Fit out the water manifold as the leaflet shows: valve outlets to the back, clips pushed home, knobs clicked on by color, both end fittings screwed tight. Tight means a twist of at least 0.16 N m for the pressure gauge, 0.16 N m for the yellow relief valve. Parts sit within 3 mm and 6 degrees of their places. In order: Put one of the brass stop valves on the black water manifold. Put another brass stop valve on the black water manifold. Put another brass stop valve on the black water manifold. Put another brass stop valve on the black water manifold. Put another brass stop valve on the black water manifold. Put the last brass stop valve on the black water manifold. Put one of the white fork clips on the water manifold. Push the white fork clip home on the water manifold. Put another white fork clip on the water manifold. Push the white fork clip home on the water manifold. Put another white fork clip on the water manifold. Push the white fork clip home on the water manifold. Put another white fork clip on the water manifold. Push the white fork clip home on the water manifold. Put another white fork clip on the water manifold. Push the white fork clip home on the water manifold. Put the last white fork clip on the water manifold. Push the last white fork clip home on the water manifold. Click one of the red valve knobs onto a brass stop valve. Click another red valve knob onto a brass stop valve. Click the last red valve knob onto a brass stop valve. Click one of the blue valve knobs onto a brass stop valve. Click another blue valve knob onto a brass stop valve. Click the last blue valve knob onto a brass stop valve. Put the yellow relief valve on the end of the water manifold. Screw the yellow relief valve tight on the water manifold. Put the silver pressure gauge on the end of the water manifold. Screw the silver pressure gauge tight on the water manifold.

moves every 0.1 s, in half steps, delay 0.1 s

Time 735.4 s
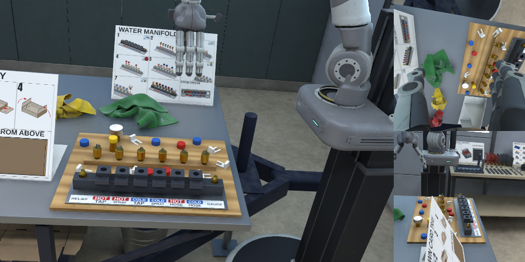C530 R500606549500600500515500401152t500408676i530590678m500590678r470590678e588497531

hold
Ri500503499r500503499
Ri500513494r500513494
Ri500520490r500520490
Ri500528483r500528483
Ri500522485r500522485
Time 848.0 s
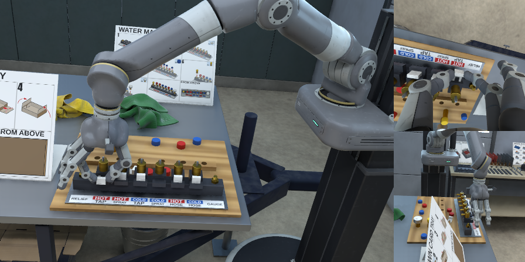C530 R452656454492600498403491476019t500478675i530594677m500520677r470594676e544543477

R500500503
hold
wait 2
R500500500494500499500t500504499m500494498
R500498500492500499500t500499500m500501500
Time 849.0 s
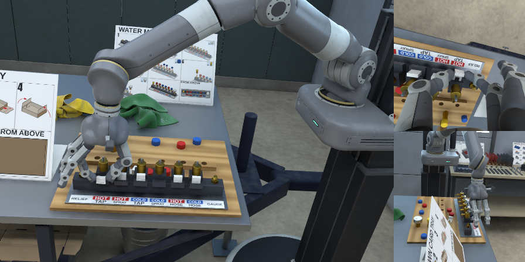C530 R452656454492600494403491476023t500476676i530594677m500522678r470594676e543542480

R495460494502498499500i500513494m500502500r500512494
R488464484503496498500t500499500i500519489m500502500r500520489
R474496467505494496500t500499500i500522486
R468530459507492497500t500499500i500517488r500514490
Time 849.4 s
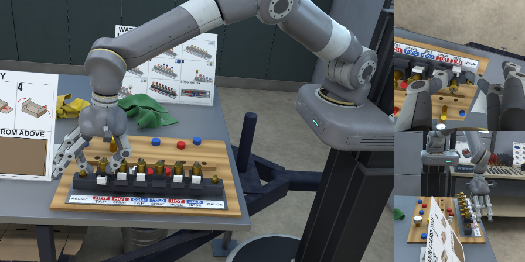C530 R451648452493600495404492475027t500474676i530605672m500524678r470605671e544541479

R475544469506494498500i500512491m500501500r500511492
R488536484i500506495r500509493
R498518497i500503497r500506495
R500506500498498501500r500503497
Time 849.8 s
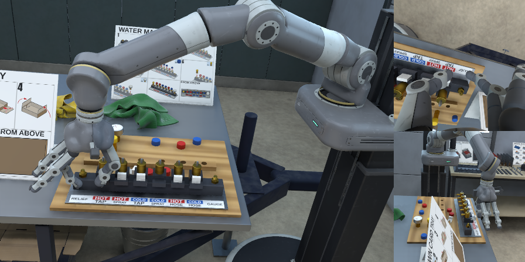C530 R446655446495600499404495471029t500473676i530623659m500525678r470621660e538555476

Ri500502498
R500498500500500500500i500504496
hold
hold
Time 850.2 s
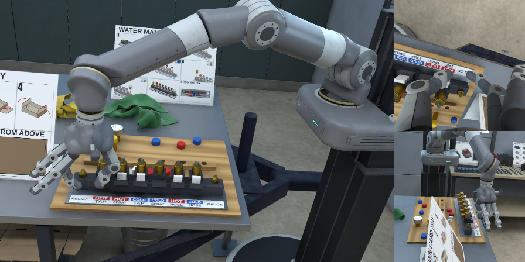C530 R446656446495600498405495470030t500473676i530622660m500526678r470624657e538555476

hold
R499500506
R500500510
R500500513
R499500511
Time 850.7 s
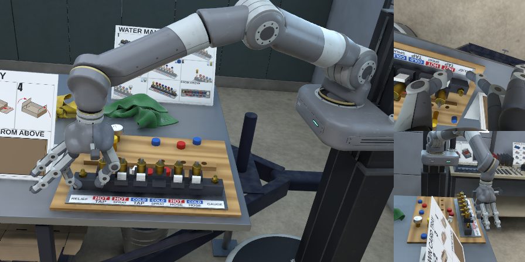C530 R446656447495600498405495470030t500473676i530622659m500526678r470624657e538554476

R499500511
R500500513
R500500513
R499498511
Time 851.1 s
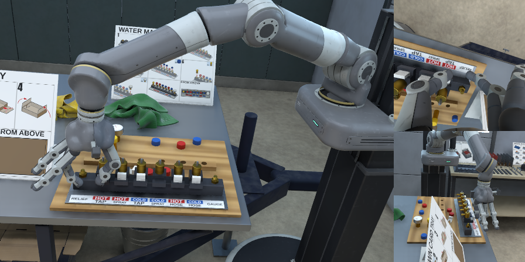C530 R445656450495600498405495470030t500473676i530622659m500526678r470624657e538553477

R500500510
R502500512
R500500513
R499498511
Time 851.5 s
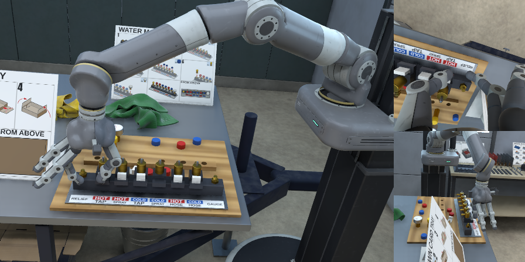C530 R445656452495600498405495470030t500473676i530622659m500526678r470624657e538552479

R499500508
hold
Rt500499500
hold
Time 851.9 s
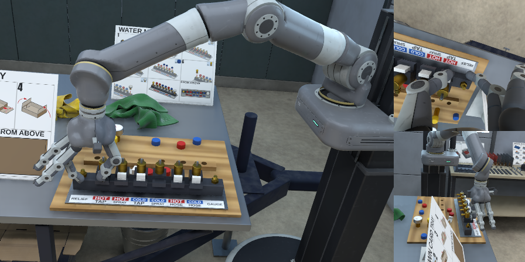C530 R445656453495600498405494471029t500473676i530622659m500526678r470624657e538552479

hold
R500498497
R501492492t500503500i500503497m500496500
R501478494500502500500t500504500m500495500e507496489
R503460500500508500500e511484491
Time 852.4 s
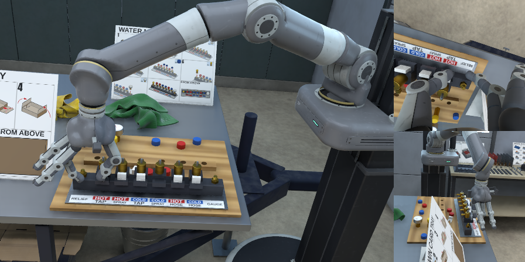C530 R445655452495600498404495471027t500474675i530622660m500524678r470624657e538552479

R509434511503530500500t500502500i500503497m500497499r500499501
R517418522504558502500t500505499i500501499m500492498r500497503
R524436530506582501500t500501500i500503497m500498500r500500501
R527464534507596499500t500504499i500502498m500494498r500497503
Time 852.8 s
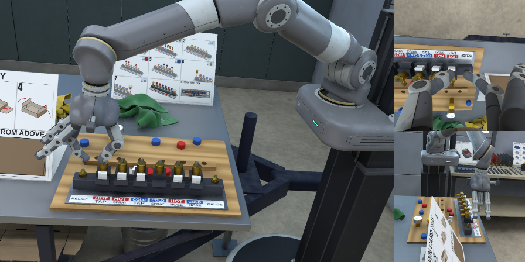C530 R448640456494600502400494502017t500478675i530620661m500518677r470623658e543544477

R526486538509604498500t500499501i500505496m500504501r500502499
R527496540509608498500i500503497
R529500543509610495500i500505496
R528500542508610494500i500505496m500502501
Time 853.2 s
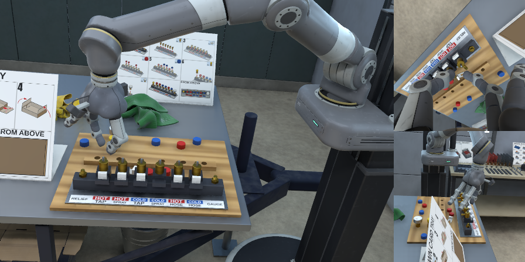C530 R454637464500599510432492573019t500478676i530620661m500519677r470624658e548541471

R527502543507608492500
R527502543504608492500i500503497
R528502544503608490500
R529506546501608492500e491510502
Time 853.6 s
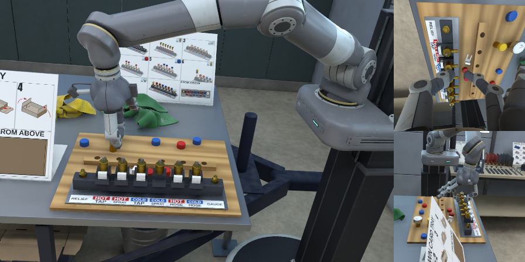C530 R460637474514599508509491599020t500477676i530625657m500521678r470623658e547544470

R529526546498608491500e493512498
R529550543498606491500
R526580538497592493500
R519596531496572495500
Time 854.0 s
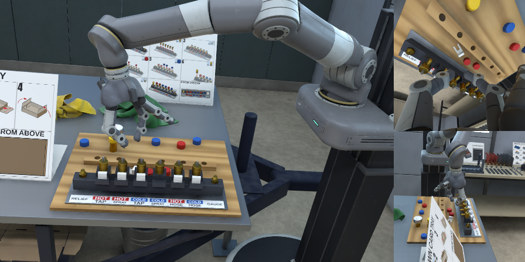C530 R467645483520598492578489561020t500477676i530625657m500521678r470623658e545547470

R513584520498542497500
R505554509500516500500
R501526502
hold
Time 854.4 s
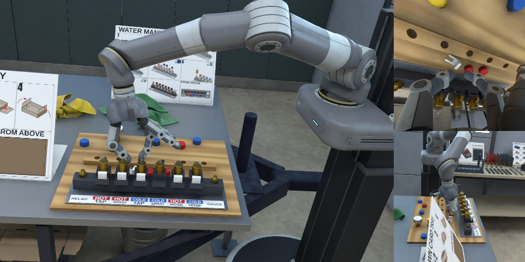C530 R469661486519597485592488537020t500477676i530625657m500521678r470623658e543555469

R500500500500500500500
hold
hold
R502512499500496500500
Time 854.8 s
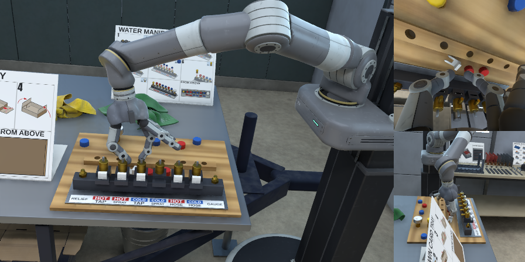C530 R469661486519597485592488537020t500477676i530625657m500521678r470623658e542555469

R502524496500492500500
R500532497
R502532499t500504500m500497500
R500520500t500505500m500495500
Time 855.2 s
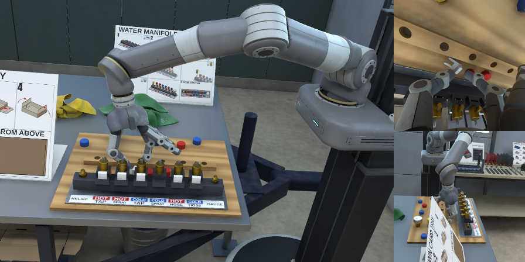C530 R469667486520597486591487540020t500477676i530625657m500521678r470623658e541558468

R498508501t500505500m500495500
Rt500505500m500495500
R501502502t500505500m500498500
Rt500502499i500499501m500496498r500501499
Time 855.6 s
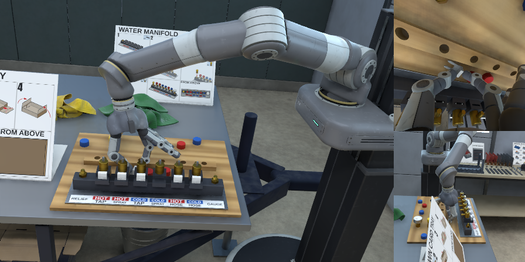C530 R469668486519597486591488540011t500482676i530625657m500516679r470623658e541559468

Rt500504498i500495504m500492497r500499501
Rt500506497i500493506m500488495r500495505
Ri500493506r500491507
Rt500502499i500492506m500498499r500491507
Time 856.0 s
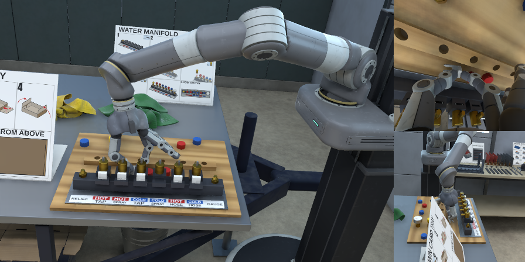C530 R469669486520597486591488540005t500484675i530620661m500512677r470620662e541559468

R500488500500498500500i500492506r500492505
R501476502500496500500i500492506r500495504
R501476514500482500500i500493505r500496502
R501484530500462500500
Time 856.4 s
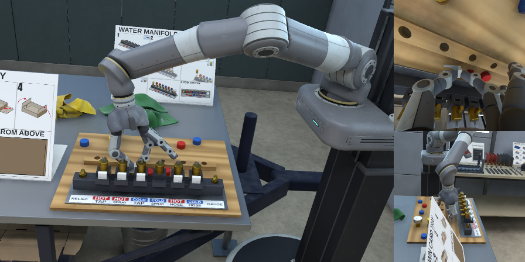C530 R469665486520597486589488543006t500484675i530611668m500513677r470611668e541558468

R503494552500436500500t500503499i500499500m500496499r500500499
R505498567500414500500i500499500m500495499r500497502e488490527
R506498575500404500500t500504499i500497502m500494498r500494504
R506500575502402499500t500505498i500493504m500493497r500492505
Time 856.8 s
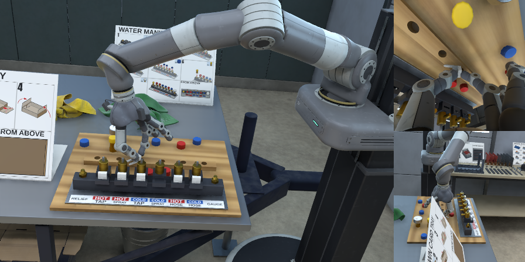C530 R470664499524597498554488583005t500484675i530607670m500513677r470608669e539555474

R508500571502410499500t500506498i500492504m500492497r500493504
R509502562500420500500t500506498m500491497r500495503
R507510543500444500500i500494503r500495502
R502518522502470499500t500506498i500495502
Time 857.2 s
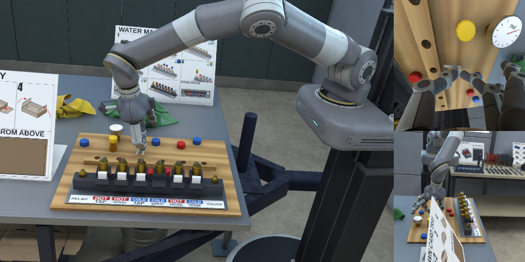C530 R472665514520597513493489599004t500485675i530599674m500512677r470600674e539549479

R499520508503488500500m500491496r500497501
R500516503501498502500t500507497r500497501
Rt500505499m500494498
R501502502t500503499i500503499m500497499r500502499
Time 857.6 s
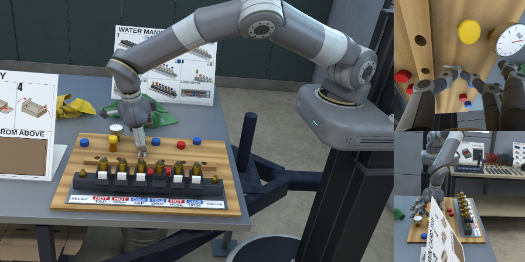C530 R472668516519597515484488598004t500485675i530595676m500512677r470596676e539550479

Ri500507497r500507497
Ri500509496r500509496
Rt500502499i500506497m500497499r500505497
R500500500500500503500t500501500i500499501m500499500r500498501
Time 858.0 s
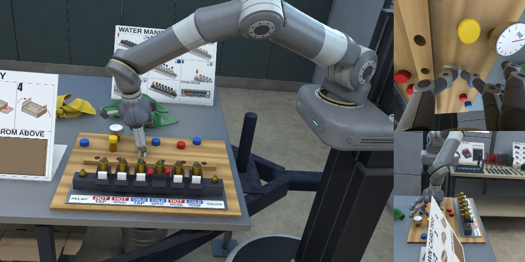C530 R472668516519597515484488598005t500485676i530602673m500513677r470602673e539550479

R503500500499500508500t500499500i500494503m500501500r500494503
Rt500498500m500502500
R500498500t500496500m500503500
R497488500t500495500m500504500
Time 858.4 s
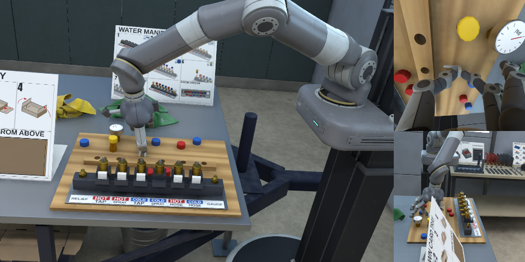C530 R472668516515598515485488598008t500483676i530597675m500514678r470598675e540548479

R500474500500502500500t500495500i500512493m500505500r500512493
R502464499500518503500i500517490m500504500r500517490
R500466500498538504500i500516490m500503500r500516490
R500480503498562507500i500514490r500514490
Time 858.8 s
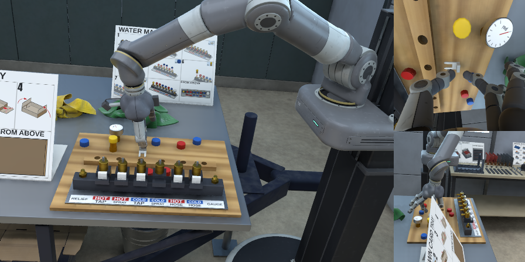C530 R472662516515598513494488599017t500478676i530609668m500519678r470610668e542545479

R501494504499582511500t500496500i500511491m500504500r500512491
R503500500502592512500t500493500i500509493m500507500e504516476
R503500500503596510500r500505496
R503500500506594511500i500503498r500502498
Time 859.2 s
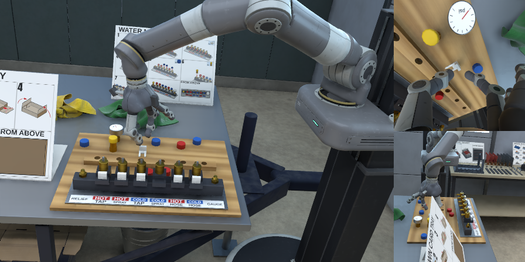C530 R472661516512599504555490583027t500474676i530622659m500524678r470623658e542546476

R501500502506588511500
R500500500506566508500
R500500500505540503500
R500500500501520502500
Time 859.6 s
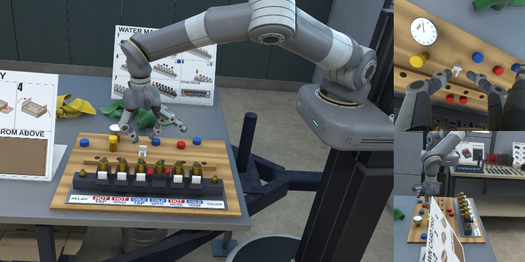C530 R472661516508600503592492538032t500471676i530624657m500527678r470624657e544550470

R501500502500506500500
R501500502
hold
hold
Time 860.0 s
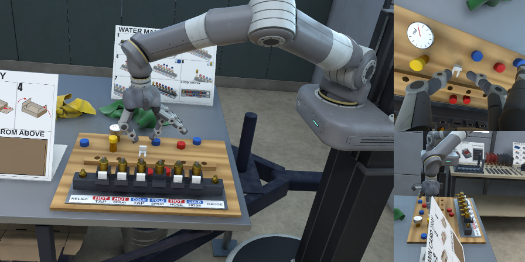C530 R472661516508600502594492533032t500471676i530624657m500527678r470624657e545551468

R500506500500498500500
R500512500500496500500
R500524500
R500532500
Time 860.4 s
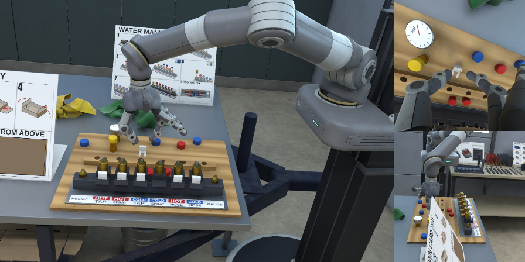C530 R472663516508600503594492534032t500471676i530624657m500527678r470624657e544552468

R500530500
R500520500t500503500m500498500
R500512500t500505500m500496500
R500506500
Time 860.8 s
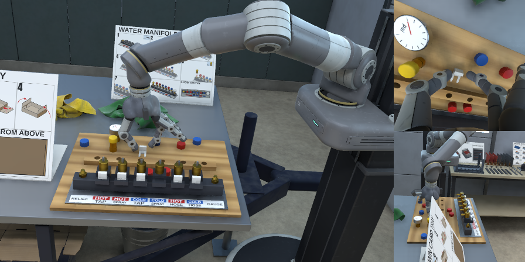C530 R472669516508600503594492534031t500472676i530624657m500526678r470624657e543555468

Rt500505500m500496500
Rt500505500m500496500
R500500500t500505500m500496500
Rt500501499m500498499
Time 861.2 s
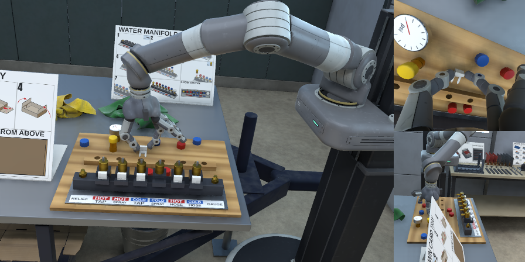C530 R472669516508600503594492534022t500477676i530624657m500522678r470624657e542555468

Rt500504498i500497503m500493497r500496503
Rt500507497i500493506m500487495r500493506
R500498500t500509497i500493506m500486495r500492506
R500484500i500492506r500492506
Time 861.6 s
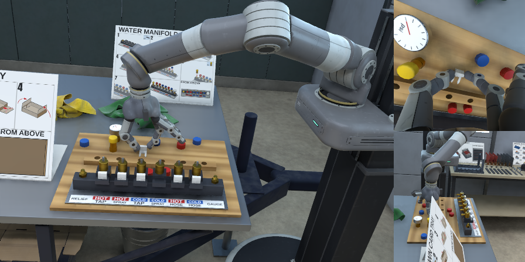C530 R472669516508600503594492534020t500478675i530620661m500521677r470620661e542555468

R500466497500496500500t500509497i500492506r500492506
R504432486500480500500i500492506r500492505
R509402470500460500500i500492505r500492505
R516388449500432500500i500492505r500492505
